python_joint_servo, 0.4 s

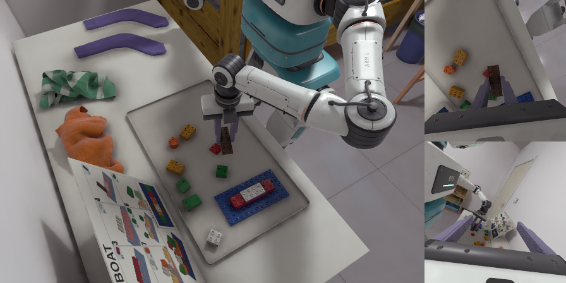R joints 21 26 34 125 -63 98 -47, 347 -195 396, 21 97 -7, 91 -17 38, 128. L joints 77 56 -89 121 -101 86 -45, 377 219 75, 0 0 -100, -94 35 0, 31. Torso joints 336. Base. Camera 668 667 814, -28 -50 -82, -88 48 0
right.servo_j([0.363, 0.446, 0.586, 2.180, -1.092, 1.710, -0.814])
right.gripper.move(0.128)
left.servo_j([1.346, 0.970, -1.546, 2.117, -1.763, 1.496, -0.778])
left.gripper.move(0.031)
torso.move(0.336)
base.move(0.000, 0.000, 0.000)

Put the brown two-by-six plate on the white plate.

left.servo_j([1.324, 1.201, -1.510, 2.028, -1.727, 1.459, -0.897])
left.gripper.move(0.000)
